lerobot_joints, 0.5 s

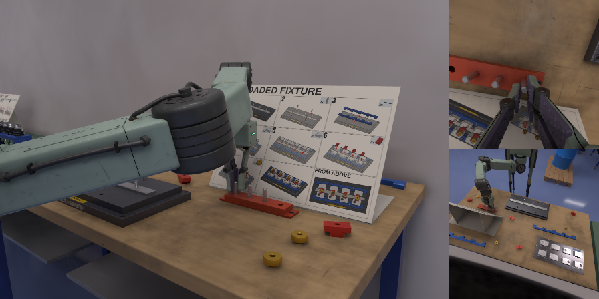R joints 63 101 -83 84 -79 99 -158, 757 -195 904, 0 0 -100, 0 100 0, 9. Torso joints 596. Base. Camera 32 -540 1164, 87 45 -22, 46 -89 -2
{"j1.pos": 63.2, "j2.pos": 101.5, "j3.pos": -82.5, "j4.pos": 84.0, "j5.pos": -79.3, "j6.pos": 98.5, "j7.pos": -157.8, "grip.pos": 8, "t1.pos": 595.8, "forward.pos": 0.0, "left.pos": 0.0, "turn_left.pos": 0.0}

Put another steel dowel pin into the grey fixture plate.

{"j1.pos": 63.0, "j2.pos": 102.3, "j3.pos": -81.9, "j4.pos": 83.3, "j5.pos": -78.6, "j6.pos": 99.4, "j7.pos": -158.0, "grip.pos": 0, "t1.pos": 595.9, "forward.pos": 0.0, "left.pos": 0.0, "turn_left.pos": 0.0}
